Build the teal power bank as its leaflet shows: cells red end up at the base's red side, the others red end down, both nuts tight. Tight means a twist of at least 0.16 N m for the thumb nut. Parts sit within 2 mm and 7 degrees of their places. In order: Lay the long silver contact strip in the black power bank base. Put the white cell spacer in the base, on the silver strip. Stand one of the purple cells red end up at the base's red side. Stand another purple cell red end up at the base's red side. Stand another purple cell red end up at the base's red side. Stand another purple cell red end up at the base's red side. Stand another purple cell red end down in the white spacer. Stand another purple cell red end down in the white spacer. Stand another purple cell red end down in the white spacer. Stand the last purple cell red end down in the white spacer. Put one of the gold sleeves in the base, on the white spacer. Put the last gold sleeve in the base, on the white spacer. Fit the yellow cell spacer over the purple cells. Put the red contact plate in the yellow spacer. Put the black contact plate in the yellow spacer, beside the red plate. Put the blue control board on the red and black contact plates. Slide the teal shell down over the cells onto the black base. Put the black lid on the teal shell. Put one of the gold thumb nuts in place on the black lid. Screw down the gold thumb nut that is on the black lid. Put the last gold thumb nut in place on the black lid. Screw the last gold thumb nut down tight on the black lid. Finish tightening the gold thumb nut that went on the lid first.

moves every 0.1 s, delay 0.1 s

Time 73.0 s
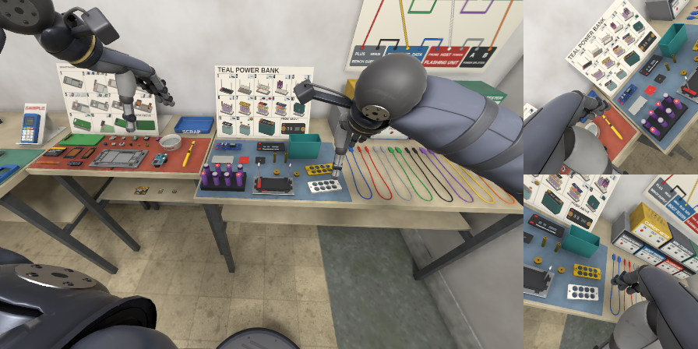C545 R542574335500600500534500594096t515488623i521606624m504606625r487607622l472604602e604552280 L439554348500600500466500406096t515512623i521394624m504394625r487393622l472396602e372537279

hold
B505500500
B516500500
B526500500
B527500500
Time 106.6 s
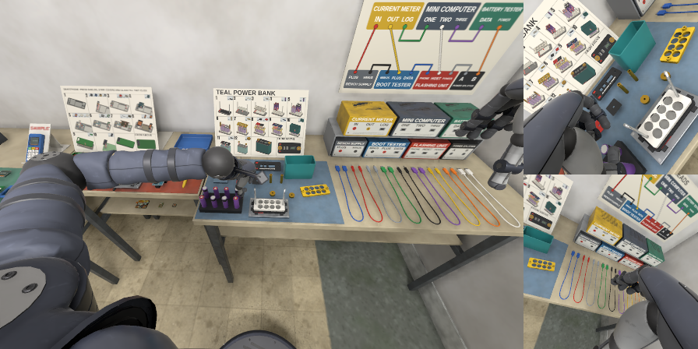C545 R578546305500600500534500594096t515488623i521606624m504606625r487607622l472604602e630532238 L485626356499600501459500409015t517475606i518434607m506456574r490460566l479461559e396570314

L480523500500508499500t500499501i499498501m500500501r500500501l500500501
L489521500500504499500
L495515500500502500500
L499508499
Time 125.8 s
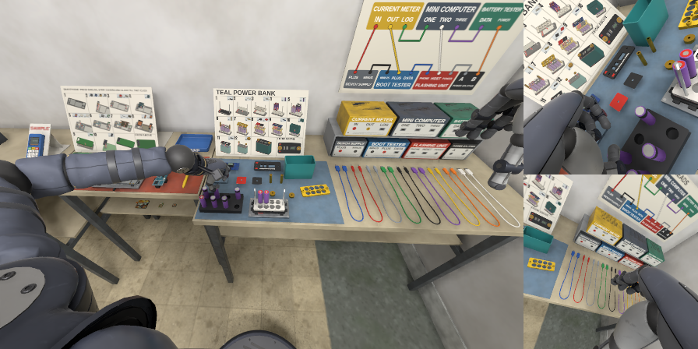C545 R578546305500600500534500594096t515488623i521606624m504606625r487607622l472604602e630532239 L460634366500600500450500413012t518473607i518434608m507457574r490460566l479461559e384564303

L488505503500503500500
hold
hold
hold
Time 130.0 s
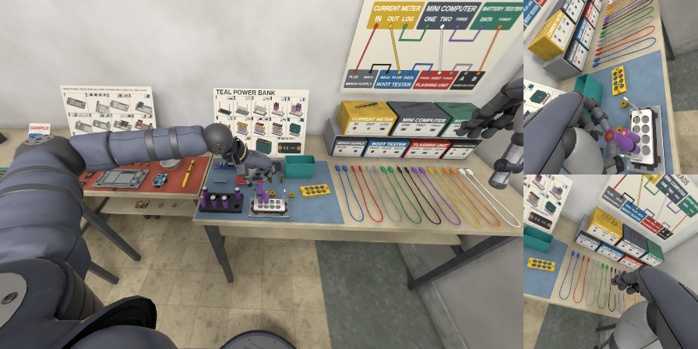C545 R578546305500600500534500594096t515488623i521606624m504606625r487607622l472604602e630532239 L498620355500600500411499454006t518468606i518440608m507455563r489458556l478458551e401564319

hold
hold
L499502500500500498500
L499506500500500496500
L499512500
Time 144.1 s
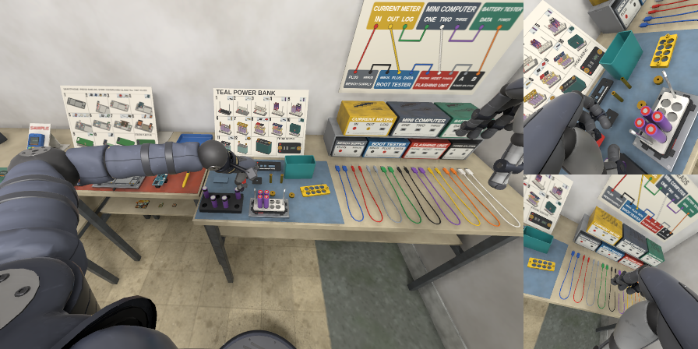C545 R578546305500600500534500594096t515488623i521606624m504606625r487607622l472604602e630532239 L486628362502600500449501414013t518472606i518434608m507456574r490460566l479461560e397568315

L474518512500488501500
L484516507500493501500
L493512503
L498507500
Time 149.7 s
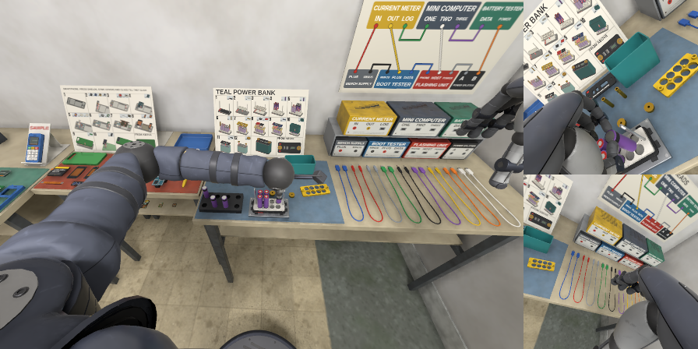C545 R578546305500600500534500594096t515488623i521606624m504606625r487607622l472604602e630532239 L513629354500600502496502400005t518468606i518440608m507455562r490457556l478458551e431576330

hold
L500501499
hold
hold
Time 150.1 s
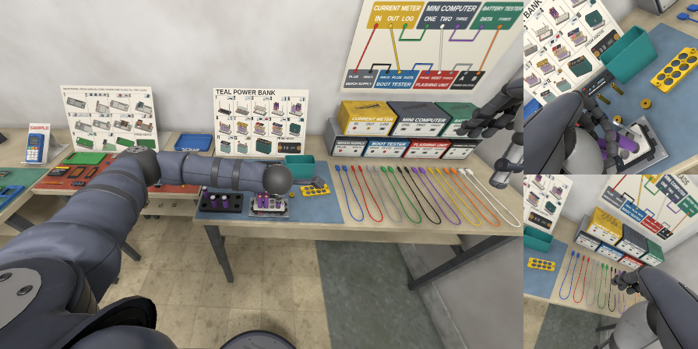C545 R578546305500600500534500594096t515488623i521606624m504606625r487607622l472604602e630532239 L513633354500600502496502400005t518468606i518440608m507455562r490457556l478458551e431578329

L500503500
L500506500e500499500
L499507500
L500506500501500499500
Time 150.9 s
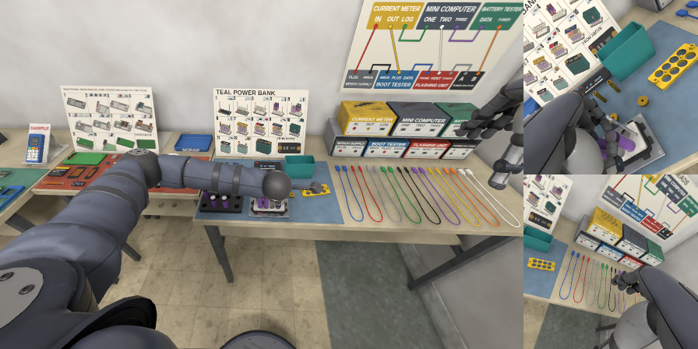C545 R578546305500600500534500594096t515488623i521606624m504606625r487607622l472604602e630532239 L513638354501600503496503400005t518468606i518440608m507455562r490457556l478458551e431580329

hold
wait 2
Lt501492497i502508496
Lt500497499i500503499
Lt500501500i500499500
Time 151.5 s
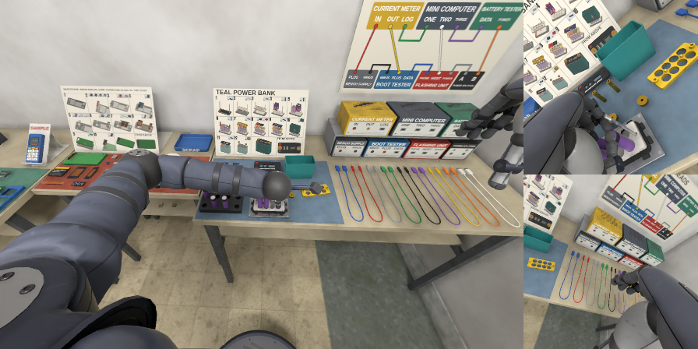C545 R578546305500600500534500594096t515488623i521606624m504606625r487607622l472604602e630532239 L513638354501600503496503400005t518468606i518440608m507455562r490457556l478458551e431580329

Lt500503500i499498500
Lt500504500i500497500
hold
Lt500501500i500497500m500500502r500501501l500501501
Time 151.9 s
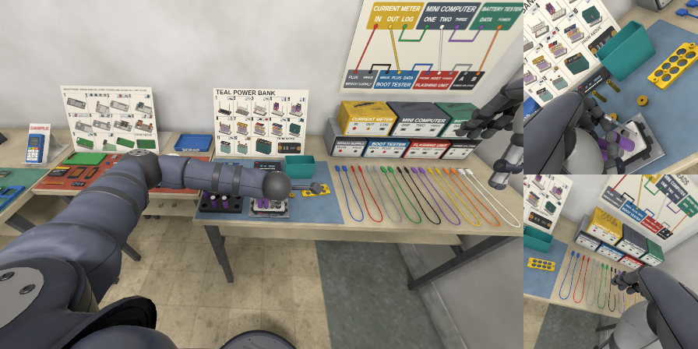C545 R578546305500600500534500594096t515488623i521606624m504606625r487607622l472604602e630532239 L513638354501600503496503400010t518471607i518437608m507455562r490457556l478458551e431580329

Lm500501506r500501502
Lm500502507r500502506l501502505
Lm500501507r500501504l501501504
Lm499500506r500502507l501501506
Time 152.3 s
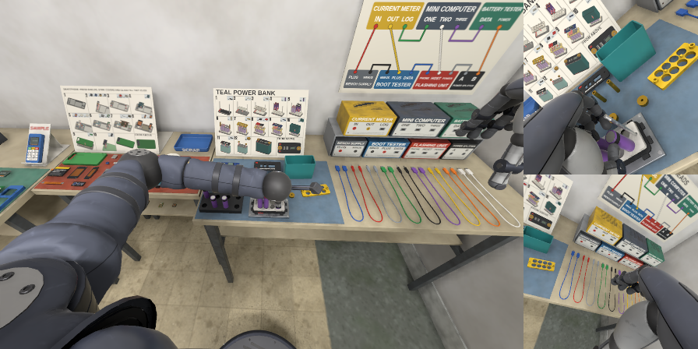C545 R578546305500600500534500594096t515488623i521606624m504606625r487607622l472604602e630532239 L513638354501600503496503400011t518472607i518434608m507457567r490458558l478459552e431580329

Li500501499r500501505
Lm500500503l500501504
Lr500500502l500500502
Ll500500501
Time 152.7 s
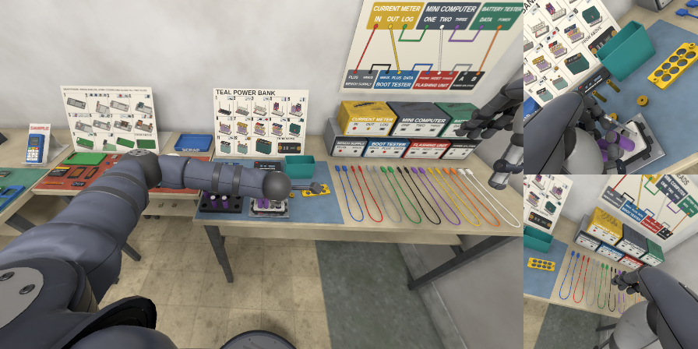C545 R578546305500600500534500594096t515488623i521606624m504606625r487607622l472604602e630532239 L513638354501600503496503400011t518472607i518435608m506457574r490460565l478461559e431580329

L500496500
L500488500
L496479500500501500500t500501500i500498500
L490473500500503501500
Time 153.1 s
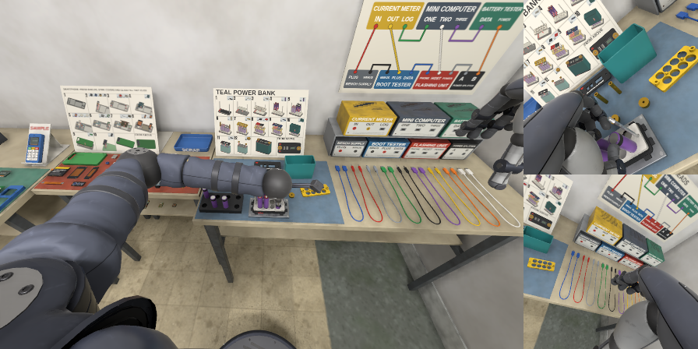C545 R578546305500600500534500594096t515488623i521606624m504606625r487607622l472604602e630532238 L513634354501600503496503400011t518472607i518435607m507457574r490460566l478461559e431579329

L479474501499507501500
L466481502499512500500e455480490
L457489503499515500500
L455496503499516500500
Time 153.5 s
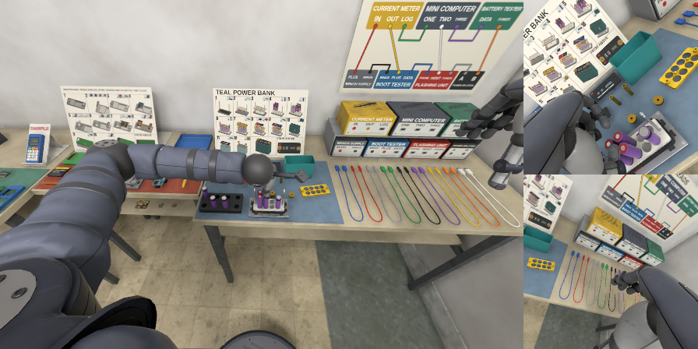C545 R578546305500600500534500594096t515488623i521606624m504606625r487607622l472604602e629532238 L502625354501600502483503401012t518472607i518433608m507457574r490460566l478461559e419572327

L457501502499517500500
L459504502499518500500
L459506503499518500500
L457509503499517501500
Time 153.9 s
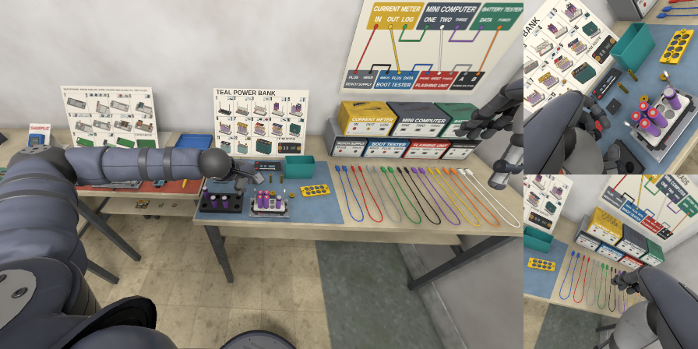C545 R578546305500600500534500594096t515488623i521606624m504606625r487607622l472604602e630532239 L484626355501600501459501409012t518472607i518433608m507457574r490460566l479461559e397567316

L459513503500515501500
L465518502500512500500
L475519501499508500500
L487517501
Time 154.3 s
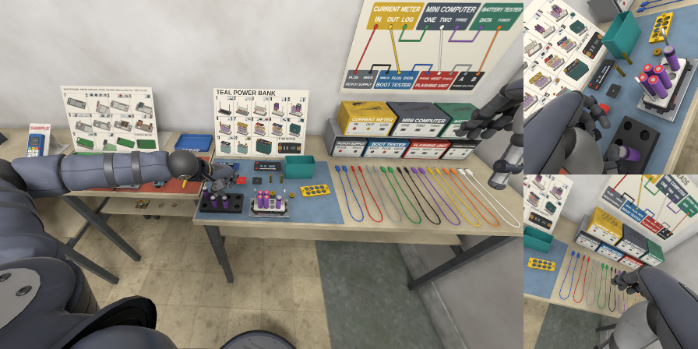C545 R578546305500600500534500594096t515488623i521606624m504606625r487607622l472604602e630532239 L468632356500600501441500419012t518472607i518433608m507457574r490460566l478461559e384563303

L496511501500501500500
hold
L500501499
L500500499
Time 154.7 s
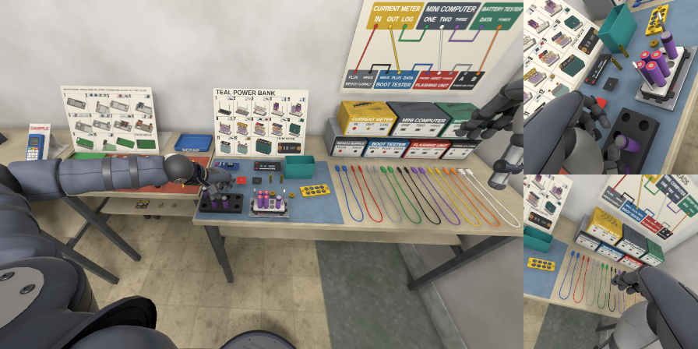C545 R578546305500600500534500594096t515488623i521606624m504606625r487607622l472604602e630532238 L466636356500600500440500420012t518472607i518433608m507457574r490460566l478461559e382564301

hold
L500502500
L501507500
L500511500
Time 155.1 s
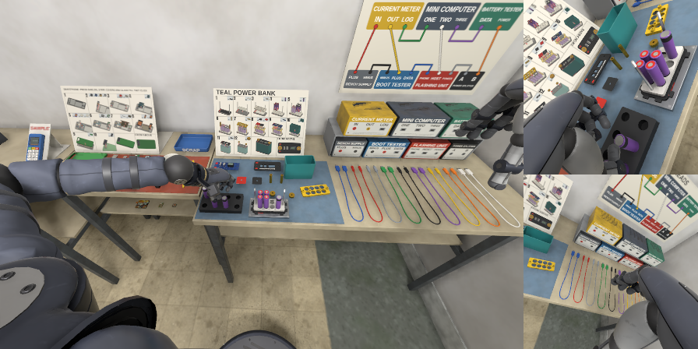C545 R578546305500600500534500594096t515488623i521606624m504606625r487607622l472604602e630532239 L466636356500600500440500420012t518472607i518433608m507457574r490460566l478461559e383564301

L500512500
L500511500
L500509500
L500505500
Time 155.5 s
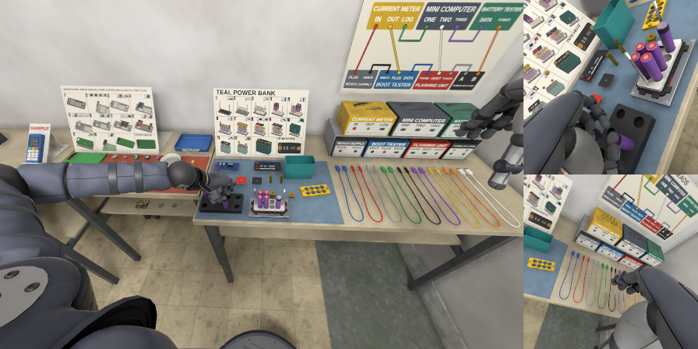C545 R578546305500600500534500594096t515488623i521606624m504606625r487607622l472604602e630532239 L466641356500600500440500420012t518472607i518433608m507457574r490460566l479461559e383565302

hold
hold
L500500499t500496500i500504500
Lt500495500i500505500
L500500500
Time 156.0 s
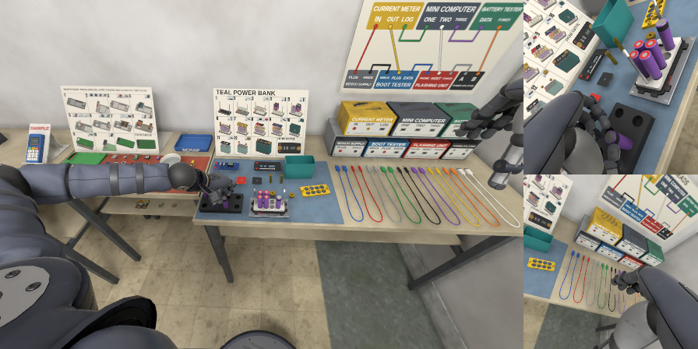C545 R578546305500600500534500594096t515488623i521606624m504606625r487607622l472604602e630532239 L466642356500600500440500420012t518472607i518434608m507457574r490460566l479461559e384566302

Li501505500
Lt499502499i500502499
Lt500497497i501505497m500500498r500500498l500500498
Lt501492495i502508495m500500497r500500497l501500497
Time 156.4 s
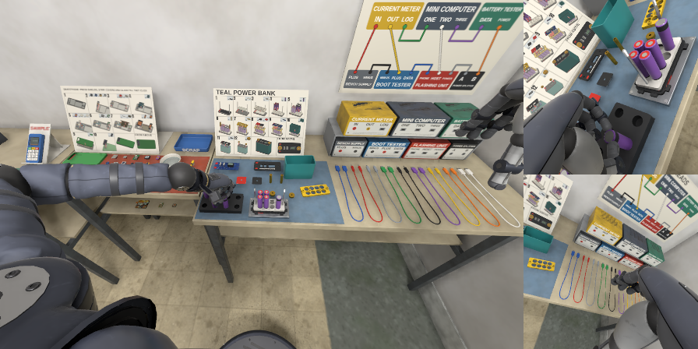C545 R578546305500600500534500594096t515488623i521606624m504606625r487607622l472604602e630532239 L466642356500600500440500420007t517470606i518439608m507457574r490460566l478461559e384566302

Lt501490496m500500497
Lt501490496i501509496m500500497r500500497l501499497
Lt501492497i501507497l500500498
Lt500498499i500503499m500500501r500500501l500500501
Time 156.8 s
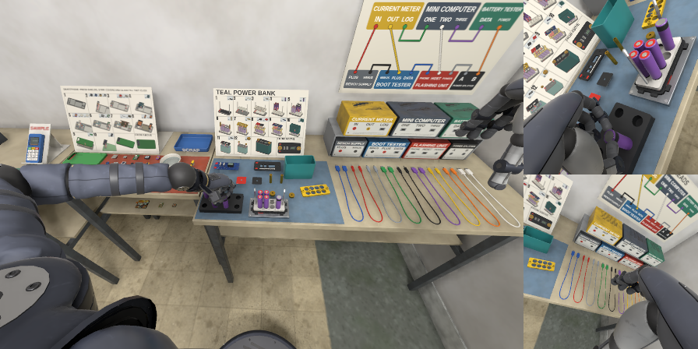C545 R578546305500600500534500594096t515488623i521606624m504606625r487607622l472604602e630532238 L466642356500600500440500420005t518468606i519439607m507457571r490460563l479461556e384566302

Lt500501500i501499500
Lt500503501i500498500
Lt500504500i500497499
Lt500504500
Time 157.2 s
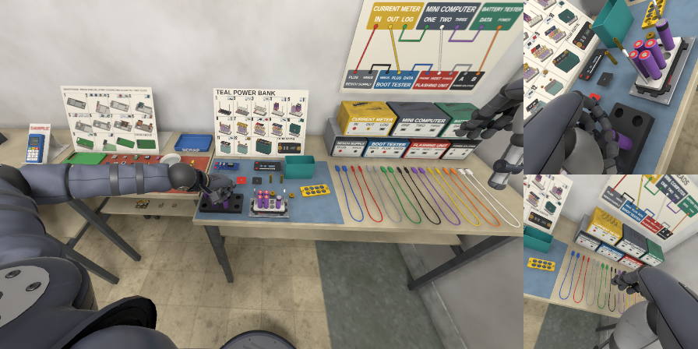C545 R578546305500600500534500594096t515488623i521606624m504606625r487607622l472604602e630532239 L466642356500600500440500420008t518470606i519437607m507457572r490460564l479461557e384566302

Lt500502499i500498500
Lm500500501r500500501l500500501
Li499499501m500500502
Lt499500501i499499501r500500502l500500502
hold
Li500499500
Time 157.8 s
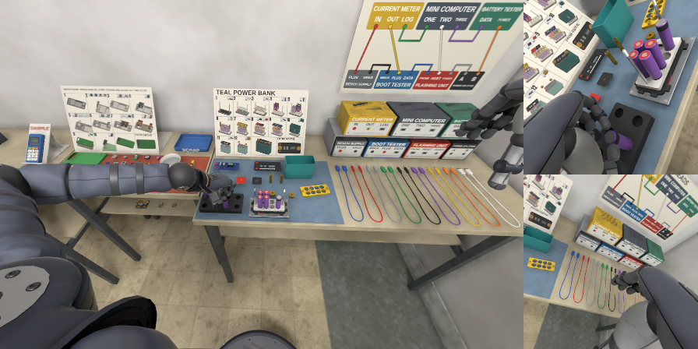C545 R578546305500600500534500594096t515488623i521606624m504606625r487607622l472604602e630532239 L466642356500600500440500420012t517472606i518434608m507457573r490460565l479461559e384566302

Li500499500
L500499500500501500500m500500501
L500496500500505500500
L500492500500509500500e499493500
L500489500500513500500e497489499
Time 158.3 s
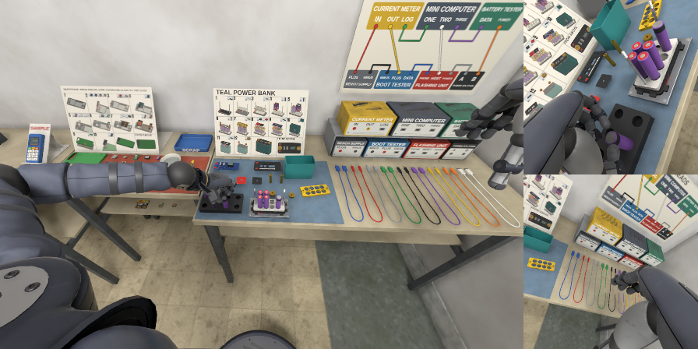C545 R578546305500600500534500594096t515488623i521606624m504606625r487607622l472604602e630532239 L466641356500600500434500425012t517472607i518433608m507457574r490460566l479461559e383564302

L500487500500515500500
L500489500500513500500
L500492500500509500500
L500496500
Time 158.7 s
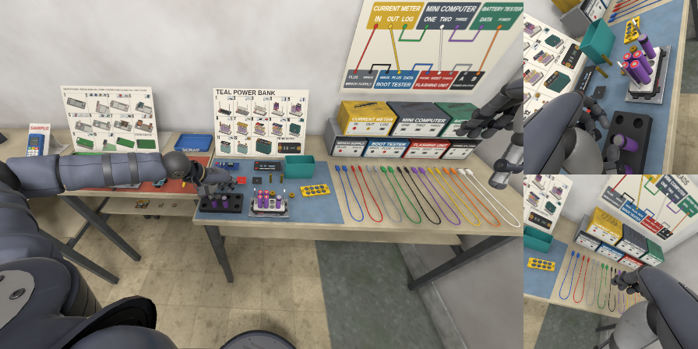C545 R578546305500600500534500594096t515488623i521606624m504606625r487607622l472604602e630532239 L466636356500600500422500438012t517472607i518433608m507457574r490460566l479461559e383561302

hold
hold
L500504500
L500509500
L500512500
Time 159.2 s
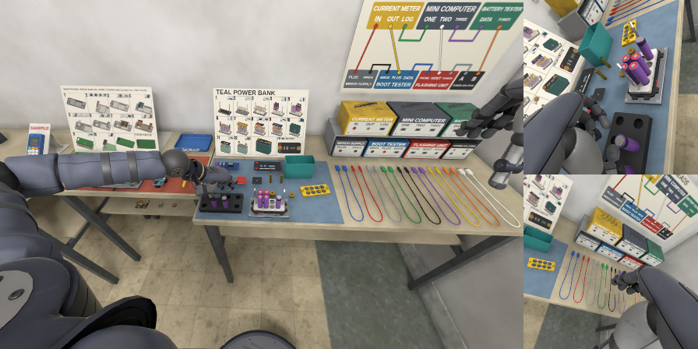C545 R578546305500600500534500594096t515488623i521606624m504606625r487607622l472604602e630532239 L466636356500600501421500438012t517472607i518433608m507457574r490460566l479461559e383562302

L500512500
L500510500500501500500
L500507500
hold
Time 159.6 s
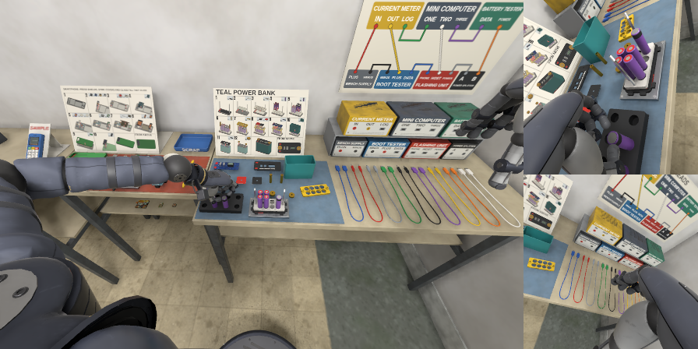C545 R578546305500600500534500594096t515488623i521606624m504606625r487607622l472604602e630532239 L466641356500600500421500439012t517472607i518433608m507457574r490460566l479461559e384563303

hold
hold
Lt500495500i500505500
hold
Li501505500
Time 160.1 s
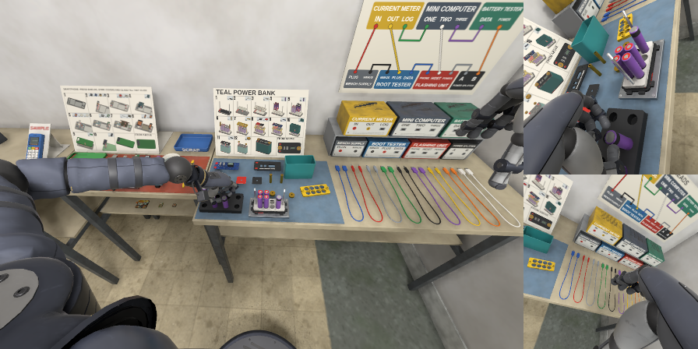C545 R578546305500600500534500594096t515488623i521606624m504606625r487607622l472604602e630532239 L466642356500600500421500439009t517470607i518436608m507457574r490460566l479461559e384563303

Li501505500
Lt501501499i501502499
Lt501496497i501505497m500500497r500500498l500500498
L500501500t501491495i501508495r500500497
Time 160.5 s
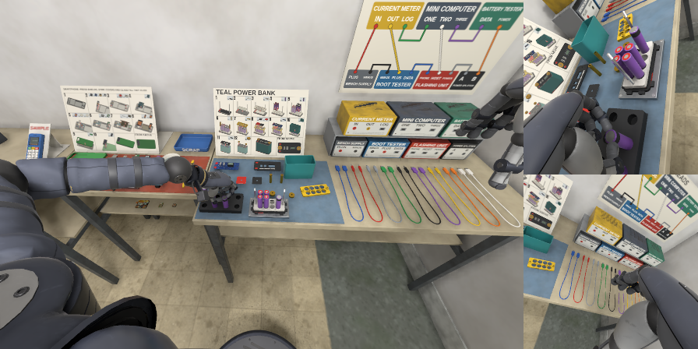C545 R578546305500600500534500594096t515488623i521606624m504606625r487607622l472604602e630532239 L466642356500600500421500439006t517469607i518439608m507457574r490460566l479461559e384563303

Lm500500497l501500497
Lt501490496i501510496m500500497r500500497
Lm500500497r500500497l501499498
Lt501490496m500500497l501499498
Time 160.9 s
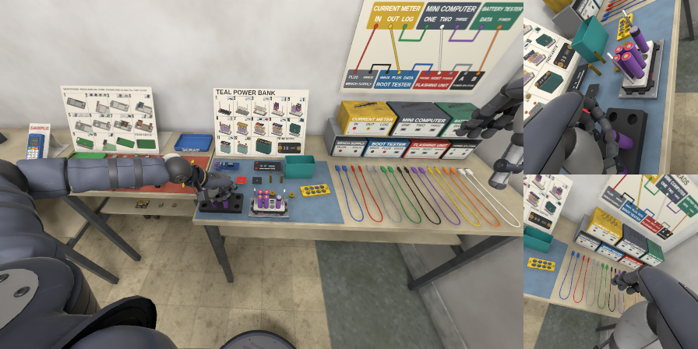C545 R578546305500600500534500594096t515488623i521606624m504606625r487607622l472604602e630532239 L466642356500600500421500439005t518468606i518439607m507457571r490460563l479461556e384563303

Lm500500497r500500497l500500498
Lm500500497l500500498
L500495500
L500487500i502511494m500500497r500499498l500499498
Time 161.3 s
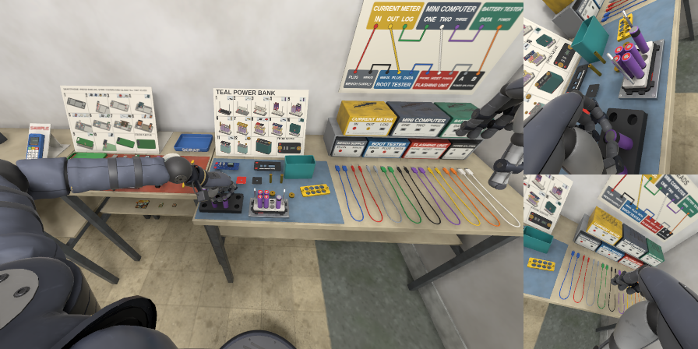C545 R578546305500600500534500594096t515488623i521606624m504606625r487607622l472604602e630532239 L466642357500600500421500439005t518468606i518439608m507457567r490460559l479460554e384563303

L502473500
L505459500
L512452500500501500500m500499499r499499499l500499499
L522453501499503500500
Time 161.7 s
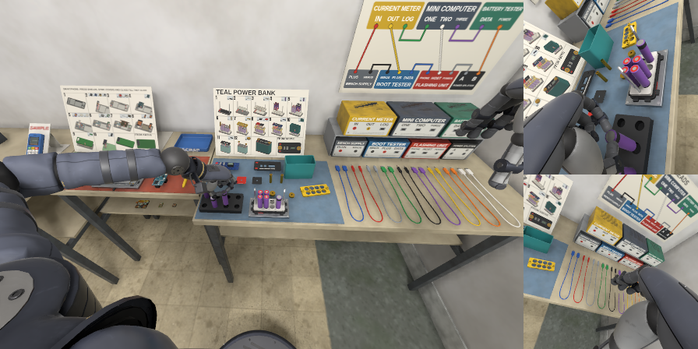C545 R578546305500600500534500594096t515488623i521606624m504606625r487607622l472604602e630532238 L467631356500600501421500439005t518468606i518440608m507457564r491459557l479459552e382561301

L533461502499506500500
L543470503500508500500m500499499r500499499l500500499e524494528
L548479504500508500500e531495532
L551486504500509500500e536497533
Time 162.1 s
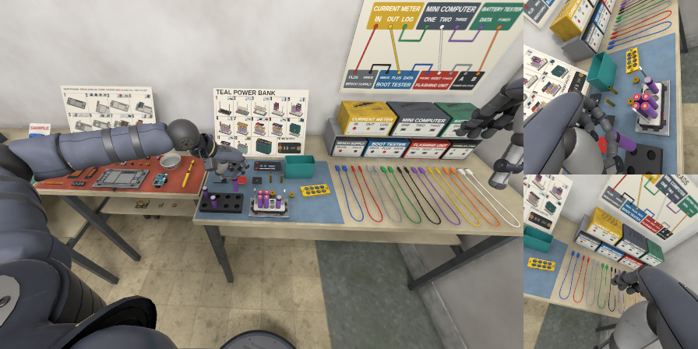C545 R578546305500600500534500594096t515488623i521606624m504606625r487607622l472604602e630532239 L482613357500600500415500447005t518468606i518440608m507455563r490458556l478458551e392557312

L552493503500510500500
L552498503500509500500
L548506502500508499500
L539516502501506499500
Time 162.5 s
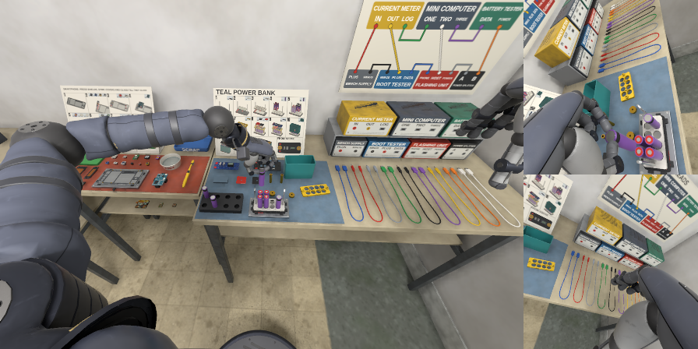C545 R578546305500600500534500594096t515488623i521606624m504606625r487607622l472604602e630532239 L504611359500600499409500458006t518468606i518440608m507455563r490458556l478458551e409559325

L526521501501504500500
L512519500
L503512500
hold
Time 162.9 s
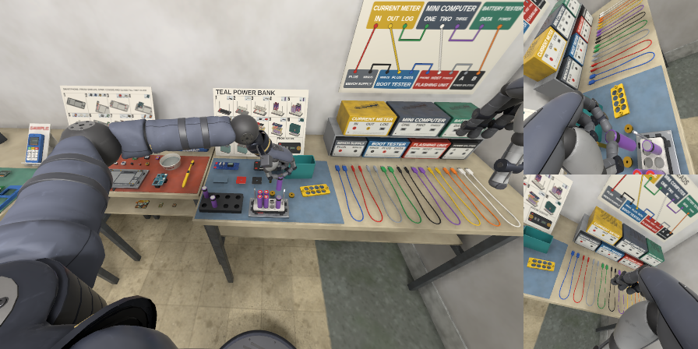C545 R578546305500600500534500594096t515488623i521606624m504606625r487607622l472604602e629532238 L514619359500600500407500463006t518468606i518440608m507455563r490458556l478458551e415562328

hold
hold
hold
L499503501499500499500
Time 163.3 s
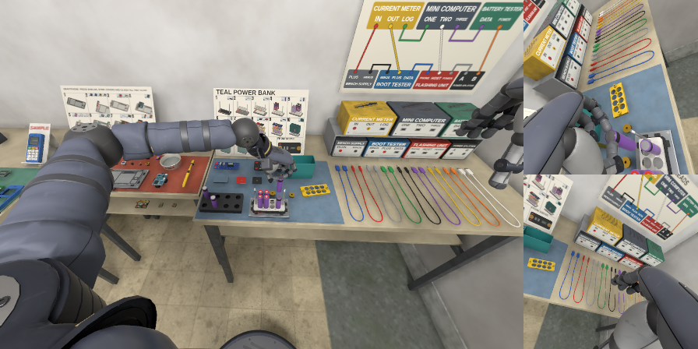C545 R578546305500600500534500594096t515488623i521606624m504606625r487607622l472604602e630532239 L514619359500600500407500463006t518468606i518440608m507455563r490458556l478458551e415562328

L499508501499500498500e498501499
L499516501499500498500
L499522500
L500526499
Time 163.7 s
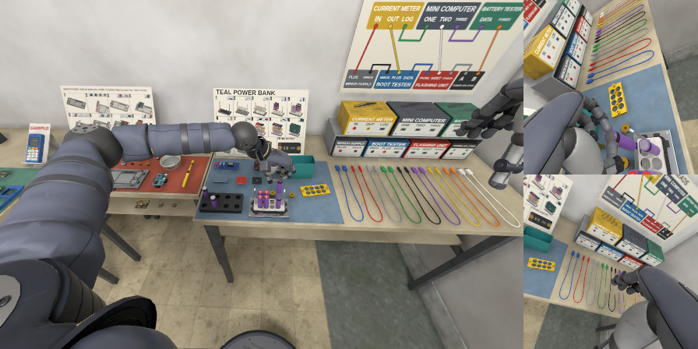C545 R578546305500600500534500594096t515488623i521606624m504606625r487607622l472604602e630532239 L514623360502600499407501463006t518468606i518440608m507455563r490458556l478458551e415564327

L500524500
L500519500
L500512500
L500508500
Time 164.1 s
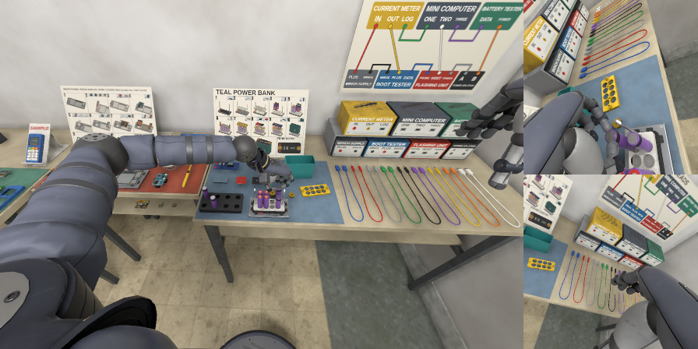C545 R578546305500600500534500594096t515488623i521606624m504606625r487607622l472604602e630532238 L514634360502600499407501463006t518468606i518440608m507455563r490458556l478458551e416569327

L500507500
L500508499
L500507499
L500504500
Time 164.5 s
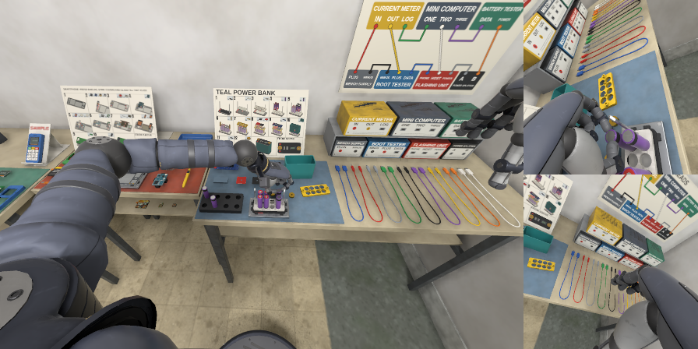C545 R578546305500600500534500594096t515488623i521606624m504606625r487607622l472604602e630532239 L514636360502600499407501463006t518468606i518440608m507455563r490458556l478458551e417570327

hold
hold
hold
Lt500493497i501508496r500499500
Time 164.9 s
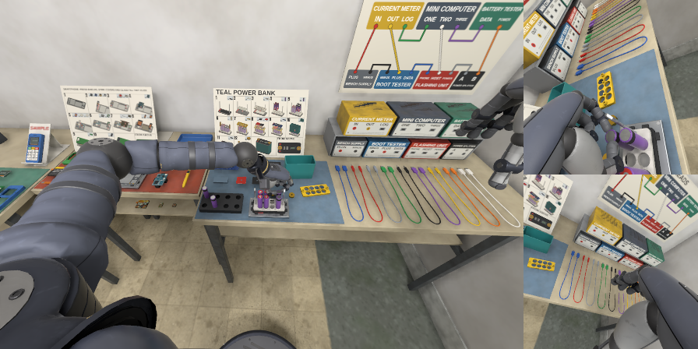C545 R578546305500600500534500594096t515488623i521606624m504606625r487607622l472604602e630532239 L514638360502600499407502463006t518468606i518440608m507455563r490458556l478458551e417571327

Lt500497499i500503499
Lt500501500i500499500r500501500
Lt500503501i500498500r500501500
Lt500504500i500497500
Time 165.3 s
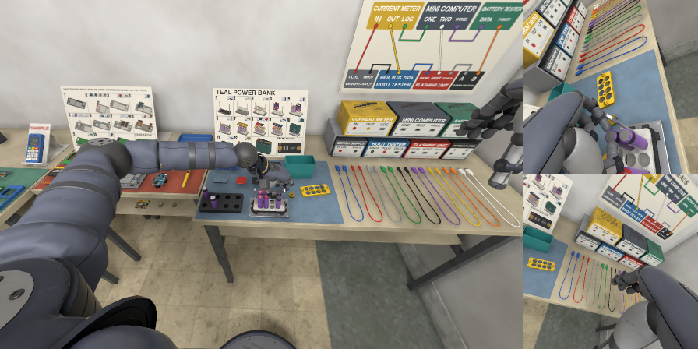C545 R578546305500600500534500594096t515488623i521606624m504606625r487607622l472604602e630532239 L514638360502600499407502463008t517469607i518438608m507455563r490458556l478458551e417571327

hold
hold
hold
hold
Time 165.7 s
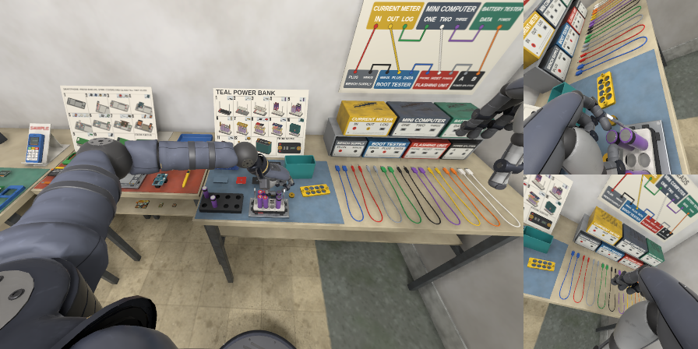C545 R578546305500600500534500594096t515488623i521606624m504606625r487607622l472604602e630532239 L514637360502600499407502463012t517472607i518436608m507455563r490458556l478458551e417571327

hold
hold
hold
L499501499
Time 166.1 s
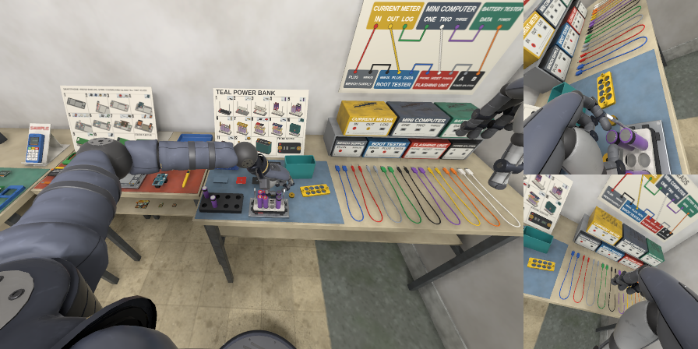C545 R578546305500600500534500594096t515488623i521606624m504606625r487607622l472604602e630532239 L514637360502600499407502463012t518472607i518436608m507455563r490458556l478458551e417571327

hold
hold
hold
hold
